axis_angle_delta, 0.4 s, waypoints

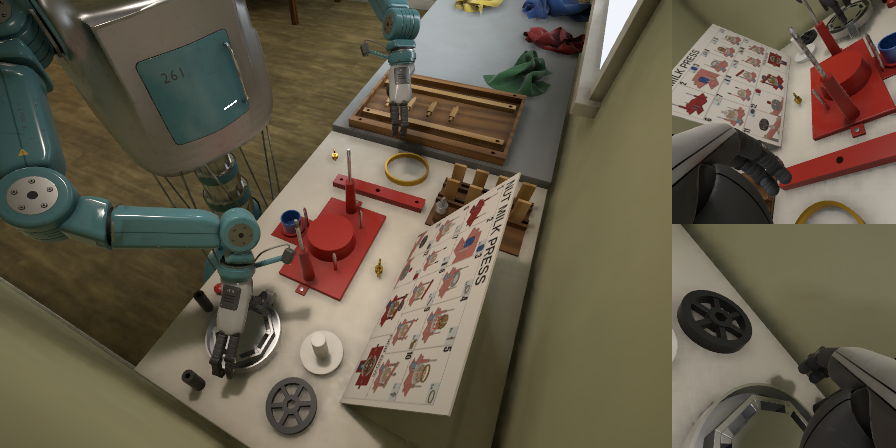R 522 -221 818, 2 -3 -100, 52 -85 4, 96, tips 15 -35 108, 21 128 109, 4 129 109. L 378 362 931, 0 0 -100, -76 65 0, 61, tips 15 -9 125, 21 -84 125, 4 -84 125. Base. Camera 862 -243 1482, -49 39 -78, 68 73 -6

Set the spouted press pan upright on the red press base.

right position: -0.3 -0.2 -0.3; thumb: 0.0 0.6 0.4; index: 0.0 -0.4 0.2; middle: 0.0 -0.2 0.1
left position: 0.0 0.0 0.0; gripper: 6.1; thumb: 0.0 0.0 0.0; index: 0.0 0.0 0.0; middle: 0.0 0.0 0.0
base: 0.0 0.0 0.0
